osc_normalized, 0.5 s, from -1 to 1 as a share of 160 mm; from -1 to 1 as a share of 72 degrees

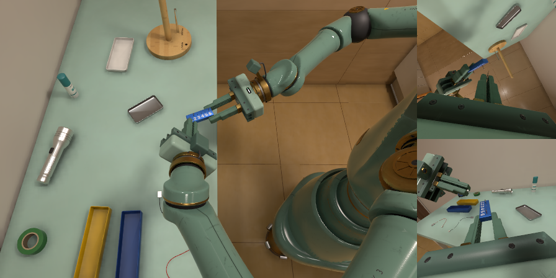R 485 260 137, 43 88 -20, 90 -44 1, 23. L 477 340 191, 61 -69 -39, 73 31 60, 4. Camera 232 554 748, 31 -34 -89, -75 -66 -1

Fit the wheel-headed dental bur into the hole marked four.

[0.000, 0.000, 0.000, 0.000, 0.000, 0.000, 1.00, -0.035, -0.138, 0.013, -0.433, 0.201, 0.106, 1.00]
